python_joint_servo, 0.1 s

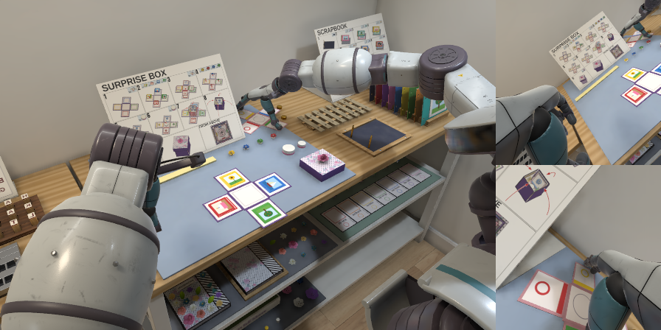R joints 136 32 -115 66 85 -38 31, 1033 -207 829, 7 1 -100, 98 19 7, 119, tips 21 -45 130, 34 161 136, 5 161 147. L joints 152 87 -93 126 86 -76 30, 602 402 1029, 0 0 -100, -99 17 0, 35, tips 23 -20 140, 23 -96 142, 9 -54 93. Torso joints 275. Base. Camera 67 549 1548, 64 -47 -61, -59 -81 0
right.servo_j([2.379, 0.560, -2.006, 1.153, 1.490, -0.666, 0.538])
right.gripper.move(0.119)
right.move_thumb(0.021, -0.045, 0.130)
right.move_index(0.034, 0.161, 0.136)
right.move_middle(0.005, 0.161, 0.147)
left.servo_j([2.656, 1.522, -1.615, 2.193, 1.507, -1.326, 0.530])
left.gripper.move(0.035)
left.move_thumb(0.023, -0.020, 0.140)
left.move_index(0.023, -0.096, 0.142)
left.move_middle(0.009, -0.054, 0.093)
torso.move(0.275)
base.move(0.000, 0.000, 0.000)

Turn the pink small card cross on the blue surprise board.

right.servo_j([2.377, 0.556, -2.009, 1.149, 1.483, -0.666, 0.548])
right.move_thumb(0.021, -0.045, 0.131)
right.move_middle(0.006, 0.160, 0.148)
left.servo_j([2.656, 1.521, -1.615, 2.191, 1.507, -1.325, 0.530])
